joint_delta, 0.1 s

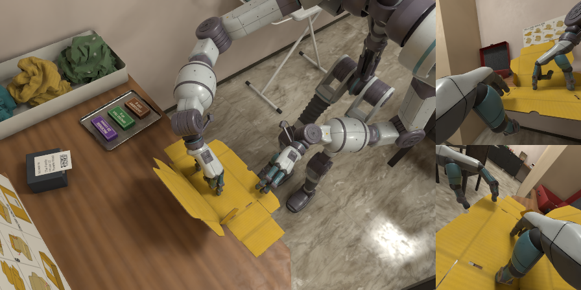R joints 68 33 -58 86 82 -66 -50, 699 -51 802, 1 0 -100, 4 100 0, 68, tips 21 -2 153, 21 118 155, 8 54 93. L joints 1 10 -28 120 -64 -47 92, 544 68 795, 70 -14 -70, -65 -51 -56, 80, tips 21 -7 153, 30 -108 154, 6 -108 154. Torso joints 495. Base. Camera 1148 366 1895, -43 -38 -82, -76 64 10

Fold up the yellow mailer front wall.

R506494487494482492510501t500501500i502501500m500500500 L551521463449443492585501i500500500m500500500 T499 B500500500
